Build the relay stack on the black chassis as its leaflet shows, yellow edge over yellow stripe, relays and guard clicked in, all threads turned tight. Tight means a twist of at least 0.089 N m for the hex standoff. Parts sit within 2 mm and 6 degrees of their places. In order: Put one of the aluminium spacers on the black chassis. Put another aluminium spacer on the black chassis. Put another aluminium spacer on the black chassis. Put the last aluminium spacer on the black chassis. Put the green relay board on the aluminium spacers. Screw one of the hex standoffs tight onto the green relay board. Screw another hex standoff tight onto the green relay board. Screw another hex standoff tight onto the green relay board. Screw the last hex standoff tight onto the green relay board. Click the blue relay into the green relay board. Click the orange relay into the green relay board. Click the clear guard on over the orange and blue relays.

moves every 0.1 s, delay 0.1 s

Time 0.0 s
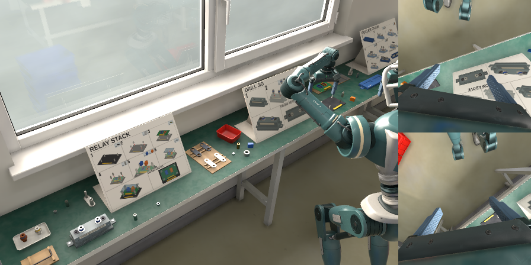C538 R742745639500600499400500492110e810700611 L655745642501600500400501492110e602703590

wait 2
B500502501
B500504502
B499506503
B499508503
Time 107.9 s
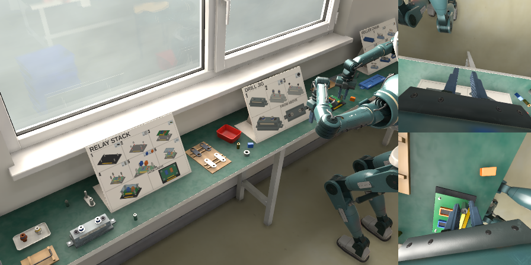C538 R716799716500600500598500479021e785723739 L648777628500600500417500444028e637730555

R500500500501445500500e500500500
R500500500500446500500
R500500500500446500500
R500500500500445500500
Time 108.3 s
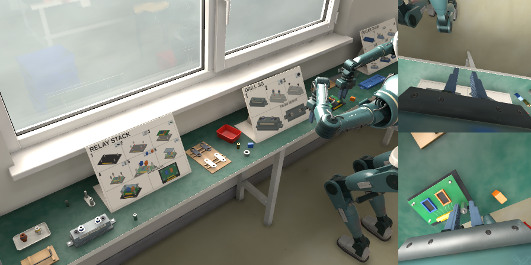C538 R716799717500600500583500556021e785724739 L648777628500600500417500444028e637730555

R501500500501445500500e501500500
R500500501501445500500
R500500501500446500500
R500501500500446500500
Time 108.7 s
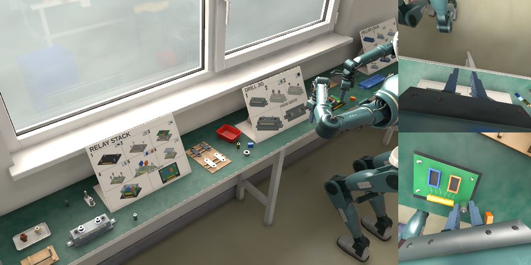C538 R716799717500600500516500599021e785725739 L649777628500600500417500444028e637730555

R500500500500446500500
R500500500501445500500e500500500
R500500500501445500500
R500500499500446500500
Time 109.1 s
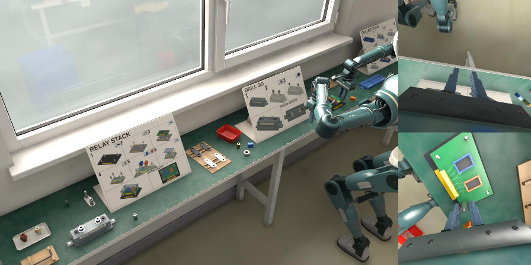C538 R717799717500600500440500580021e786726739 L648776628500600500417500444028e637730555

R500500500500446499500
R500500500501445499500e499499500
R499500500501445500500
R499500500500445500500
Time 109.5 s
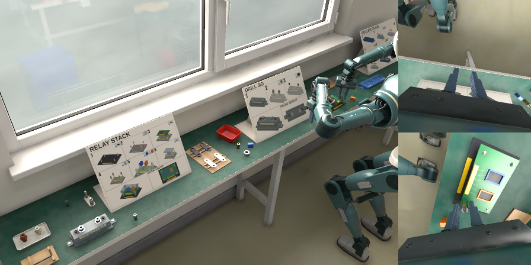C538 R716799717500600500401500512021e785726739 L648776628500600500417500444028e637730555

R500500500500446500500
R500500500500446500500e501499500
R500500500501445500500
R500500500501445500500
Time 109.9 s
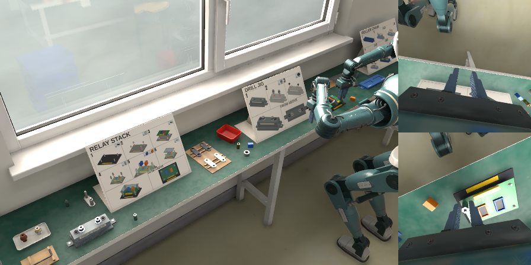C538 R716799717500600500422500437021e786727739 L649777628500600500417500444028e637730555

R500500500500457499500
R500500500500479499500
hold
hold
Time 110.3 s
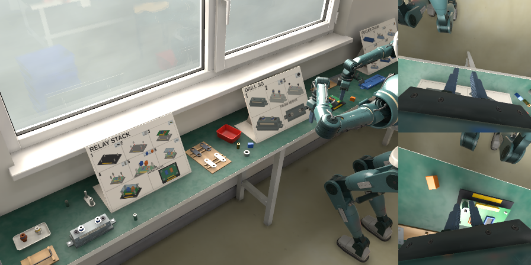C538 R716799717500600500461500408021e786728739 L648777628500600500417500444028e637730555

R500500500500501500479
hold
hold
hold
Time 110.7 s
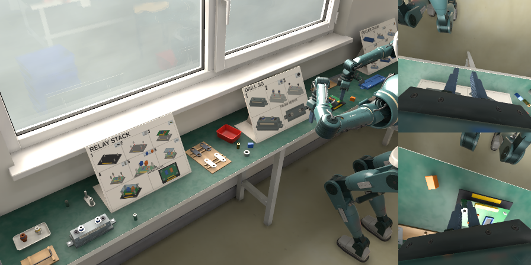C538 R716799716500600500461500408013e785728739 L648777628500600500417500444028e637730555

R501500501500512500500
R501500501500533500500
R501500501500549500500e501497500
R501500501500554500500
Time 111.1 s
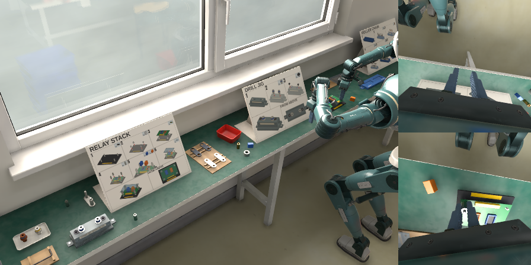C538 R716799716500600500435500424012e785727739 L648777628500600500417500444028e637730555

R501500501500556500500
R501500501500556500500
R501500501500555501500e502497500
R501500501500555501500
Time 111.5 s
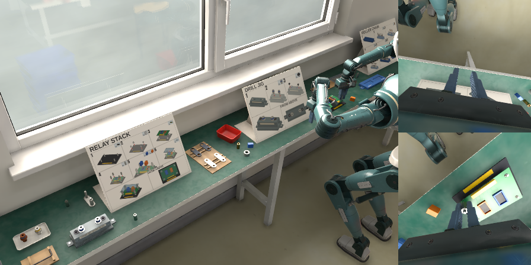C538 R716799716500600500400500495012e785727739 L648777628500600500417500444028e637730555

R501500501499556500500
R501500501499556500500e502497500
R501500501500556500500
R501500501500555500500
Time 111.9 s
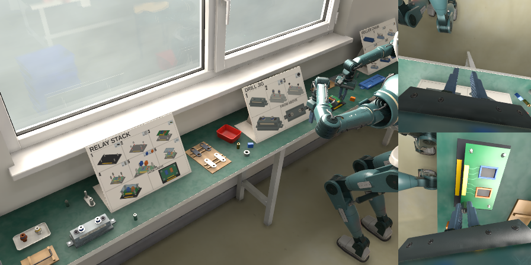C538 R716799716500600500427500568012e785726739 L649777628500600500417500444028e637730555

R501500501500555500500
R501500501500556500500e501497500
R501500501500556500500
R501500501500555500500
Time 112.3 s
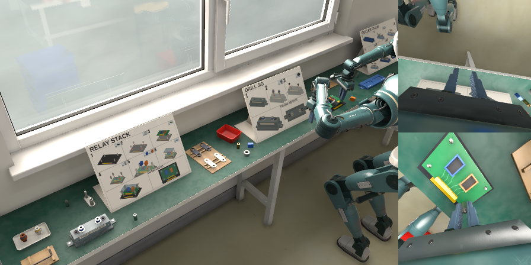C538 R716799716500600500499500600012e785725739 L648776628500600500417500444028e637730555

R501500501500555501500e502498500
R501500501500555501500
R501500501499555500500e499497499
R501500501499556500500
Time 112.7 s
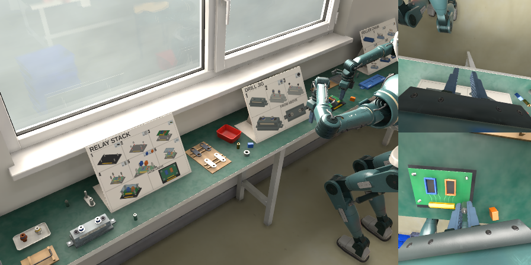C538 R716799716500600500571500570012e785724739 L648777628500600500417500444028e637730555

R501500501500556500500
R501500501500555500500
R501500501499555500500e500494499
R501500501499556500500
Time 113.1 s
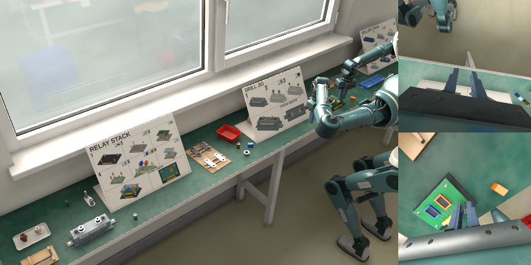C538 R716799716500600500600500497012e784723739 L648777628500600500417500444028e637730555

R501500501500555500500
R501500501500555500500
R501500501500544500500
R501500501500522500500
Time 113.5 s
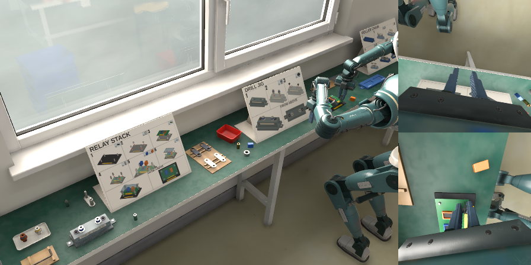C538 R716799716500600500569500427012e784722738 L648777628500600500417500444028e637730555

hold
hold
R501500501500501500510
R501500501500501500509
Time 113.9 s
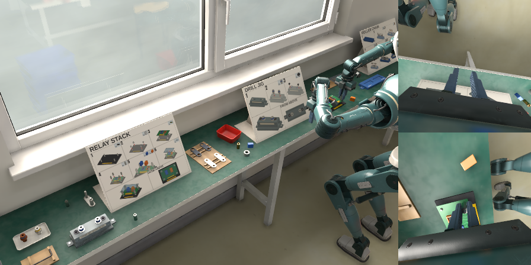C538 R716799716500600500560500420012e784722738 L648777628500600500417500444028e637730555

hold
hold
R500500499500496500500
R500500500500477500500
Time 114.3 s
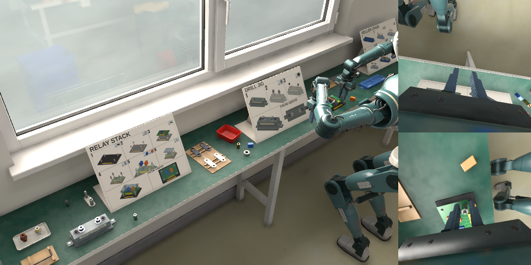C538 R716799717500600500560500420021e784722739 L649777628500600500417500444028e637730555

R500500500500457500500
R500500500500448500500e500500500
R500500500500446500500
R500500500500445500500
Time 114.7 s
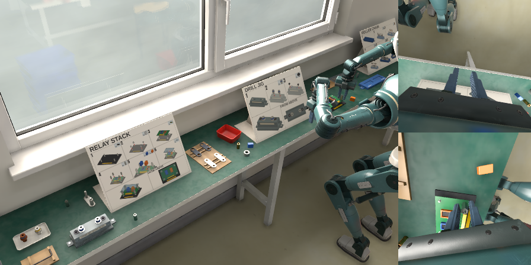C538 R716799717500600500595500469021e785722739 L648776628500600500417500444028e637730555

R501500500501445500500
R500500500501445500500
R500500500500446500500
R500500501500446500500e501500500
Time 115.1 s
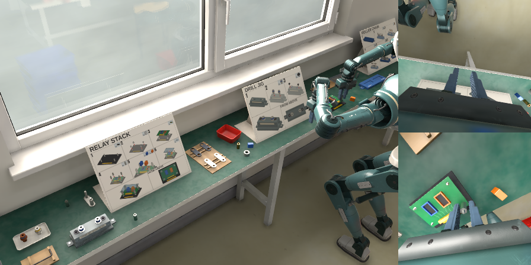C538 R716799717500600500588500548021e785725739 L649777628500600500417500444028e637730555

R500500501501445500500
R500500500501445500500
R500500499500446500500
R500500500500446500500
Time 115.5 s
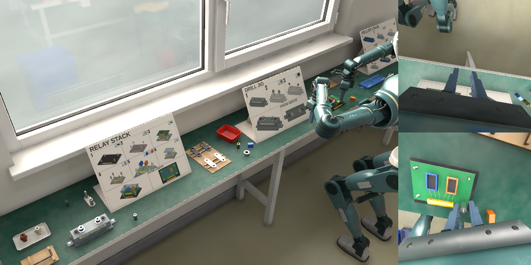C538 R717799717500600500527500596021e785725739 L648777628500600500417500444028e637730555

R500500500500445500500e500501500
R500500500501445500500
R499500500501445500500
R499500500500446500500
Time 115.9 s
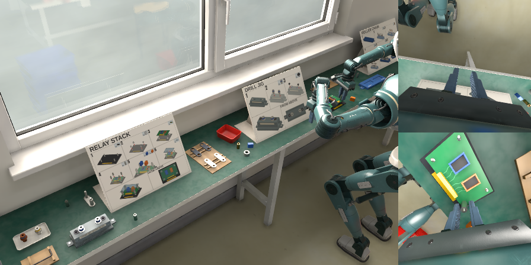C538 R717799717500600500449500586021e786726739 L648777628500600500417500444028e637730555

R500500500500445499500e499500500
R500500500501446499500
R500500500501445500500
R500501500500445500500
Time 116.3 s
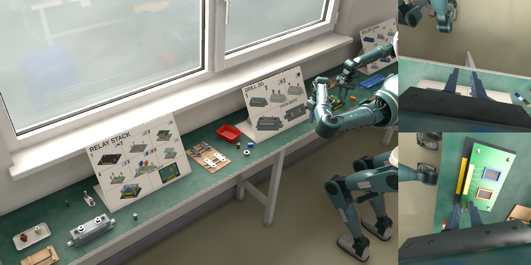C538 R716799717500600500403500523021e785727739 L648776628500600500417500444028e637730555

R500500500500446500500e501499500
R500500500500446500500
R500499500501445500500
R500500500501445500500
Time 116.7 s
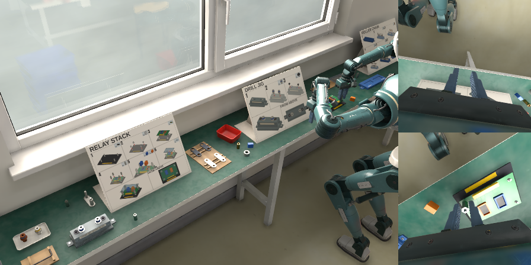C538 R716799717500600500416500446021e786727739 L648777628500600500417500444028e637730555

R500500500501449499500
R500500500500468499500
R500500500500488500500
hold
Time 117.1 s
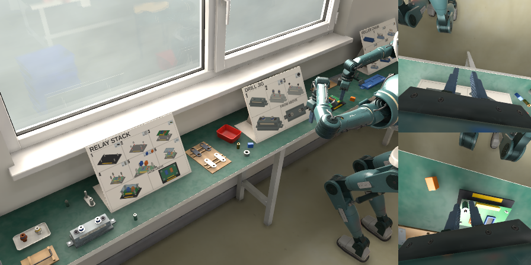C538 R716799717500600500461500408021e786728740 L648777628500600500417500444028e637730555

R500500500500500500479
hold
hold
hold
hold
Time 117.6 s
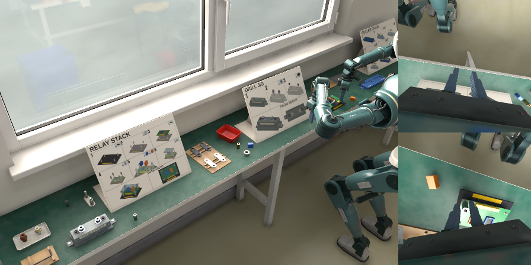C538 R716799717500600500461500408016e786728740 L649777628500600500417500444028e637730555

hold
hold
hold
R501500501500504500500
R501501501500523500500e501497500
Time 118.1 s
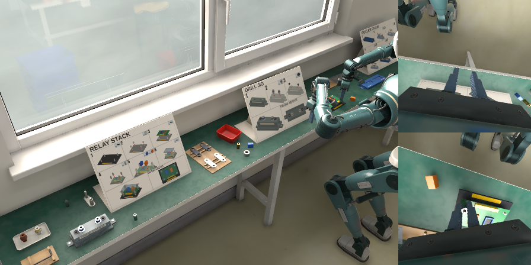C538 R716799716500600500461500408012e786728740 L648777628500600500417500444028e637730555

R501501501500543500500
R501501501500553500500
R501501501499555500500e501498500
R501501501499555500500
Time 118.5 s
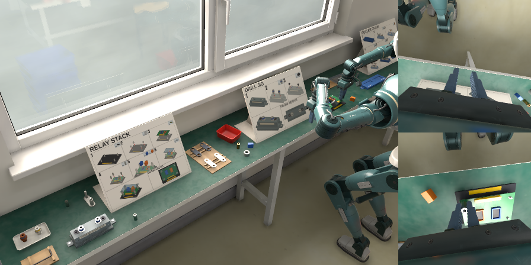C538 R716799716500600500415500447012e785727739 L648777628500600500417500444028e637730555

R501501501499555500500
R501501501500556500500
R501501501500556500500e501497500
R501501501499555501500
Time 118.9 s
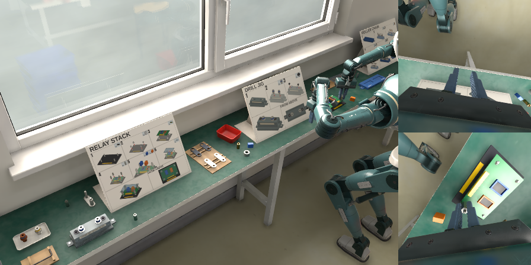C538 R716799716500600500403500525012e785726739 L648777628500600500417500444028e637730555

R501501501499556501500
R501501501500556500500
R501501501500555500500e499495499
R501501501500555500500
